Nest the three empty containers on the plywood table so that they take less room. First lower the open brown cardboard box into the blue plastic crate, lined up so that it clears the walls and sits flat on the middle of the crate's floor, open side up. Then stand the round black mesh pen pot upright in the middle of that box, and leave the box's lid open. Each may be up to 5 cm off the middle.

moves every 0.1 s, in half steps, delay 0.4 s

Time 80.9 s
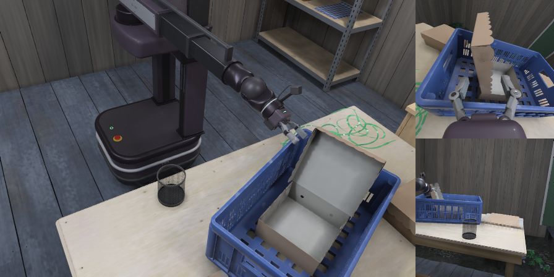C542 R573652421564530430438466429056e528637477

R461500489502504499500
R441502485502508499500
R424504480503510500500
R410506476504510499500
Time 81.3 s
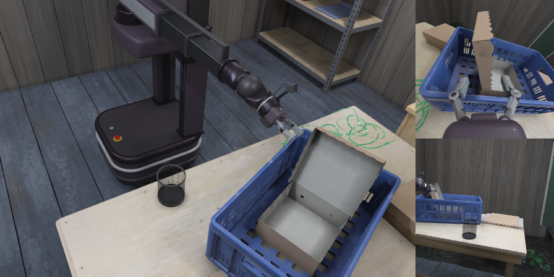C542 R571652421564530429438466429055e527637477

R400510472507510499500
R397514471510510500500
R397518471511510501500
R397522471514510505500
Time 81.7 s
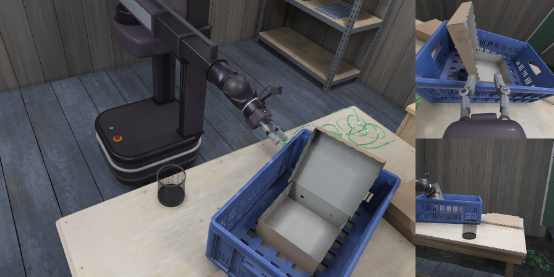C542 R555653417559532426433468433033e514637476

R400524472516508505500
R401526473519508505500
R399528475522508506500
R400532476523506507500
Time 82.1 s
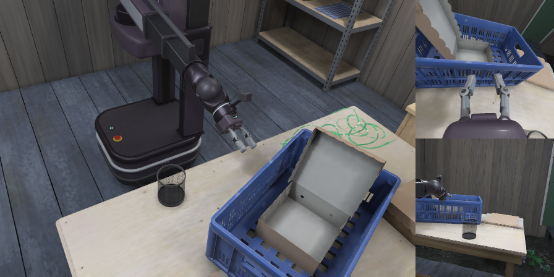C542 R532657411554539425429473435033e497638471

R402536478525504506500
R400540479529504505500
R402540482533502507500
R413536486533500507500
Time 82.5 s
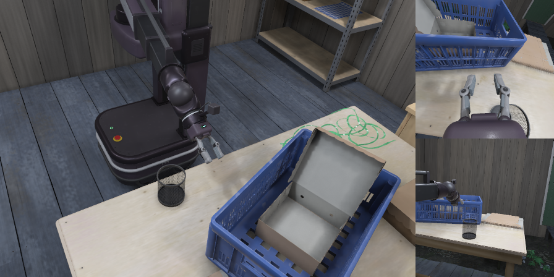C542 R510663405548553430427480435033e480637464

R427532491529500505500
R445524495522500503500
R463516498515500503500
R482508499510500503500
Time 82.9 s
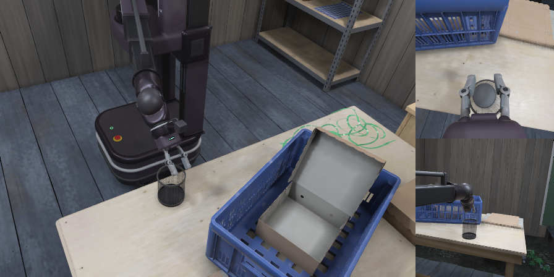C542 R489671401545569444427493433033e463637454

hold
hold
hold
R500504500
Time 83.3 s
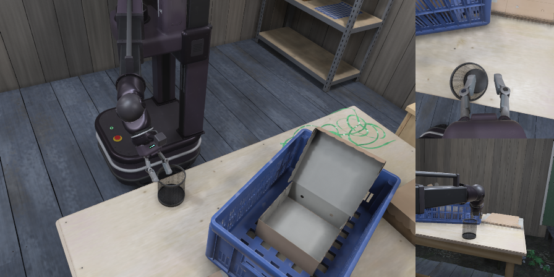C542 R480675401544577453427500432033e456638449

R500516500e501516502
R500532500e501532502
R500538500e501538502
R500532500e500532500
hold
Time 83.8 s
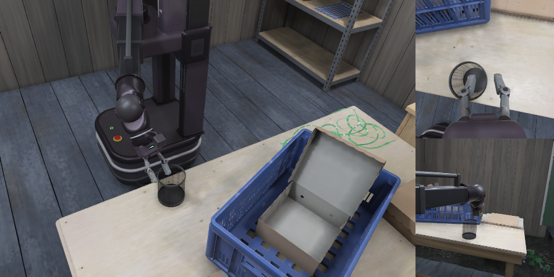C542 R480676401544577453427500432033e456639449

R500502500
hold
hold
hold
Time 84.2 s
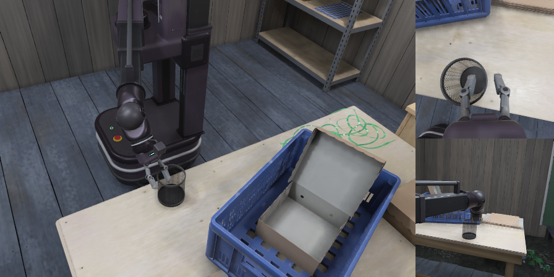C542 R480683401544577453427500432033e456646449

R500500500500500500467
hold
hold
hold
hold
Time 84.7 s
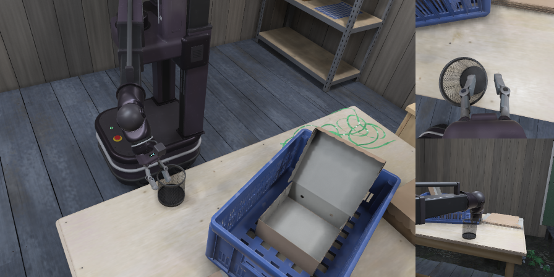C542 R480683401544577453427500432033e456645449

hold
hold
hold
hold
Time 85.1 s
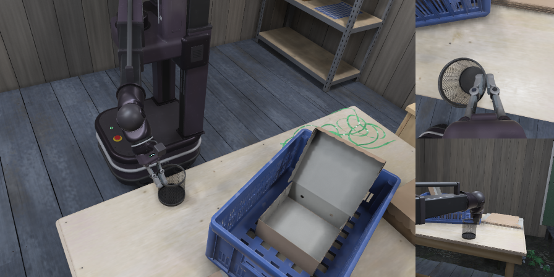C542 R480683401544577453427500432005e456645449

hold
R500498500
R500492500e500492500
R500480500e500480500
R500466500e500468500
R500456500e498460501
R498448501e497456502
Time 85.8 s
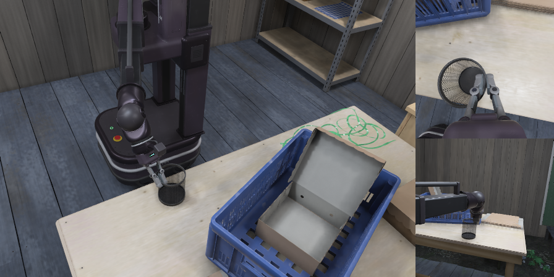C542 R481682401544577453427500432005e456645449

R498440501e495456506
R500444500e498456504
R500446500e498456501
R500448500e500458500
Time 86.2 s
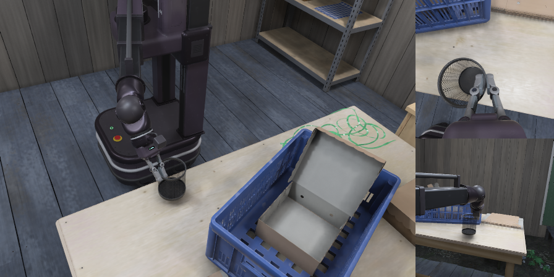C542 R481674401544577453427500432005e456636449

R500446500e498456501
R500448500e500456500
R500448500e500456500
R500446500e498456501
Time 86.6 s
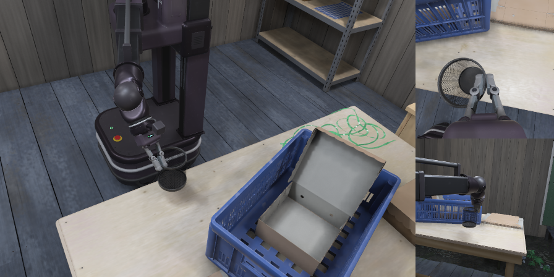C542 R481663401545576452427500432005e456626450

R500448500e498458501
R498448501e498456501
R498446501e498458501
R500446500e498458501
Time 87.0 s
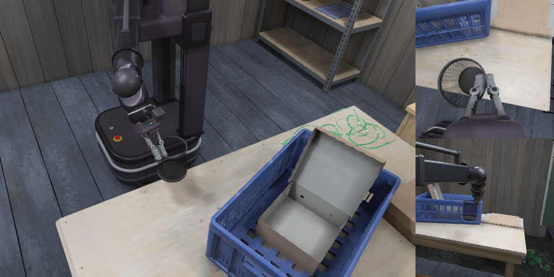C542 R481653401545576452427500432005e456616450

R500448500e500456500
R500452500e502456499
R500458500e502456496
R500470500e502466496
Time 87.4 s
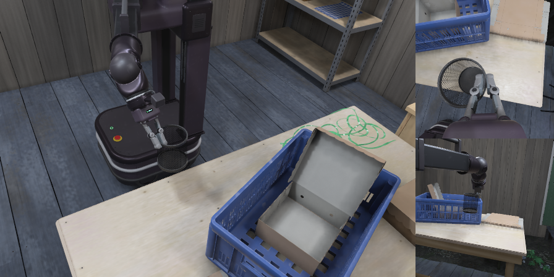C542 R480643401545575452427500432005e456606450

R500484500e502484499
hold
hold
hold
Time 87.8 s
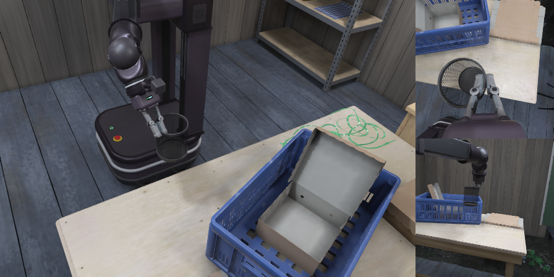C542 R481634401544577453427500432005e456597449

hold
R516500495
R534500489500498500500
R555500483
R570500479500498500500
R584498475500496500500
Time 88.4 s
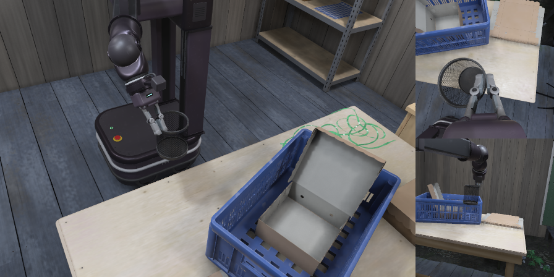C542 R481634401544577453427500432005e457597449

R594498470499496498500
R599500468500496500500
R599500468500496500500
R598498470
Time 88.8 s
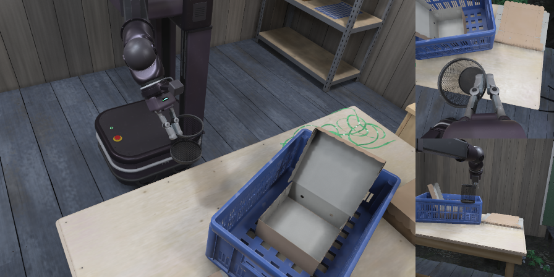C542 R494634396544577454428500431005e470597443

R598498470500498497500
R599498468
R597500468500498500500
R598500470500496500500
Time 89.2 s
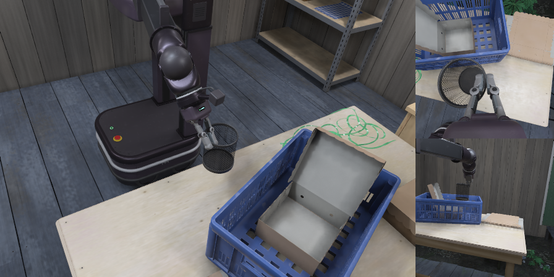C542 R516634389545577455430500429005e490597435

R597498468
R598498467
R597498468
R588498470
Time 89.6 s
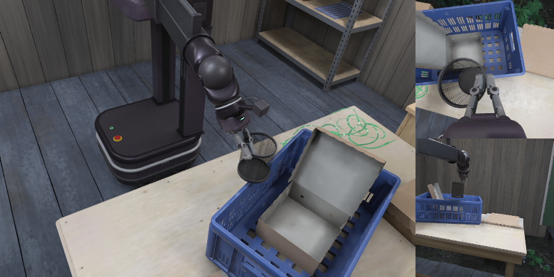C542 R538634382546577456431500428005e510597427

R576498474
R558498480
R540498487
R521498494
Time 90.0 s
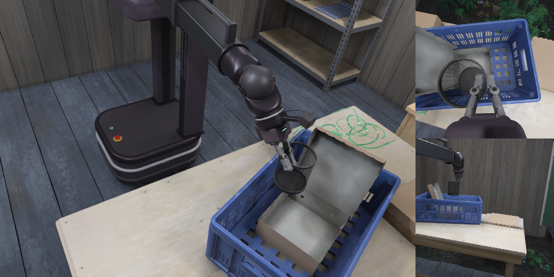C542 R562634374547577456432500427005e529597419

hold
hold
hold
hold
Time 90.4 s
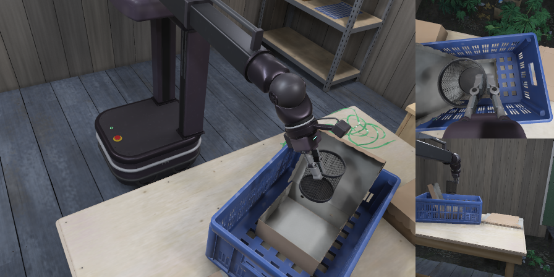C542 R572634371547577456432500427005e538597415

hold
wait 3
R497502500
R497510500e498512501
R500522500e500524500
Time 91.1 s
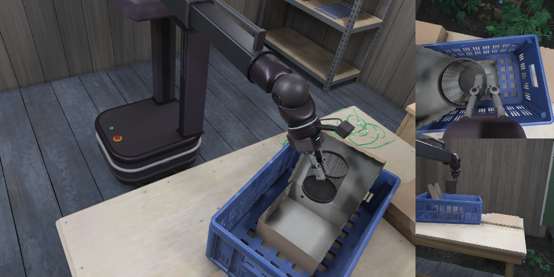C542 R572634371547577456432500427005e538597415

R500534500e500534500
R500544500e502540499
R500552500e503544498
R500554500e503544498
R500552500e502544499
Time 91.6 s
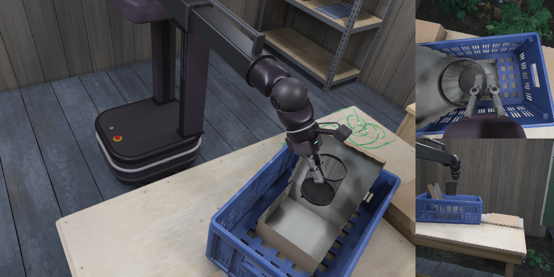C542 R572639371547577456432500427005e538601415

R498552501e502542499
R498550501e500542500
R500550500e500542500
R499552498e502544499
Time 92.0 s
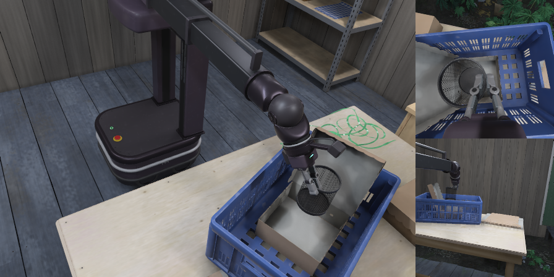C542 R572649371546578457432500427005e538611415

R500550500e500542500
R500550500e500544500
R498550501e500542500
R498550501e500542500
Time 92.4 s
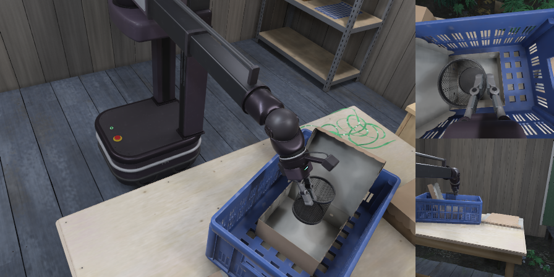C542 R572661371546578457432500427005e538621415

R500550500e500542500
R500550500e500544500
R500544500e498542501
R497534500e495540504
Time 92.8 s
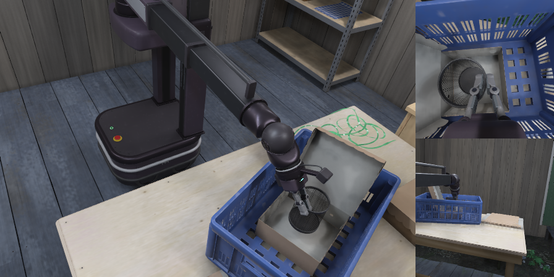C542 R572669371546578457432500427005e538631415

R497520500e497526502
R500506500e500510500
Re500502500
hold
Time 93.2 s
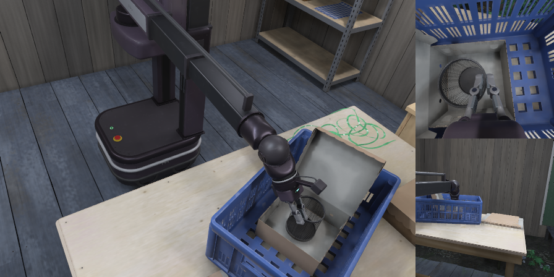C542 R572679371547577456432500427005e538641415

hold
R498500501500500500527
hold
hold
hold
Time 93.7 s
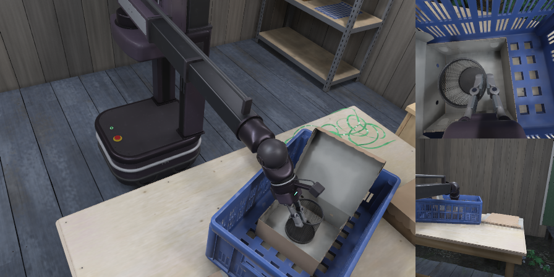C542 R572679371547577456432500427005e538642415

hold
hold
hold
hold
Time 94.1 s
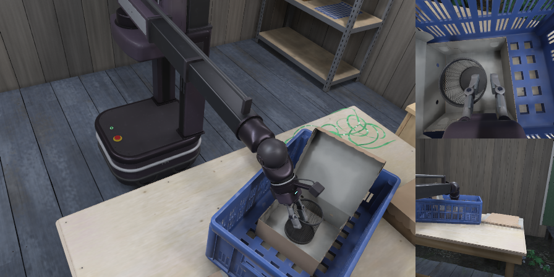C542 R572679371547577456432500427031e538642415

hold
R500492500e500492500
R500478500e500480500
R500462500e500466500
R500450500e498458501
R500442500e495456504
R499444498e495456504
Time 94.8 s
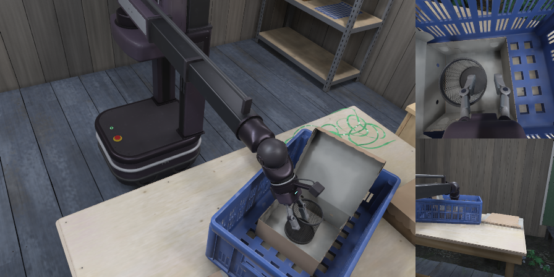C542 R572678371547577456432500427033e538640415

R499446498e498458501
R500448500e498458501
R500448500e500458503
R500448500e498458501
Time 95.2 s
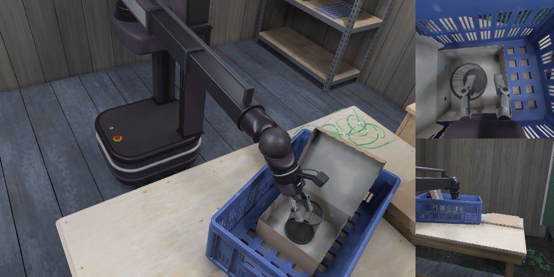C542 R572667371548576455432500427033e537630416

R500448500e498458501
R500448500e498456501
R498452501e500456500
R498464501e503460498
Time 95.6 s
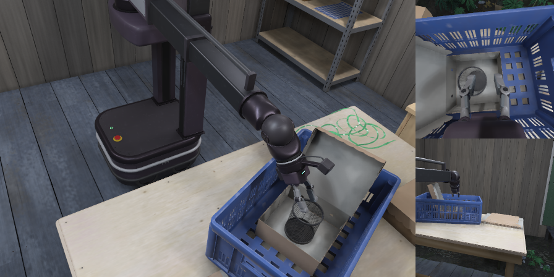C542 R572658371548576455432500427033e537620416

R500480500e503476498
hold
hold
hold
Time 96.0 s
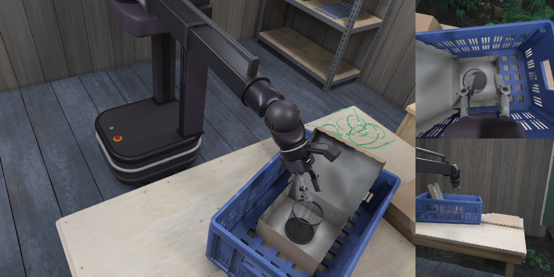C542 R572648371547576456432500427033e538610415

hold
hold
hold
hold
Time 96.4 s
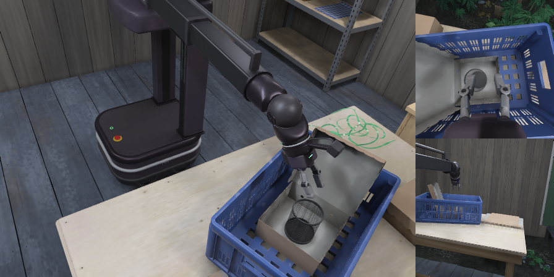C542 R572647371547577456432500427033e538609415

hold
hold
hold
hold
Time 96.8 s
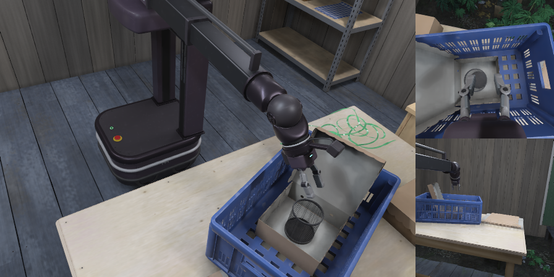C542 R572647371547577456432500427033e538609415

hold
hold
hold
hold
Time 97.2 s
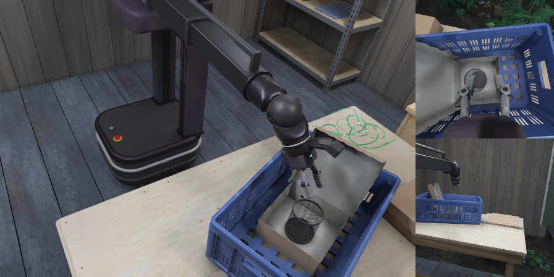C542 R572647371547577456432500427033e538609415

done
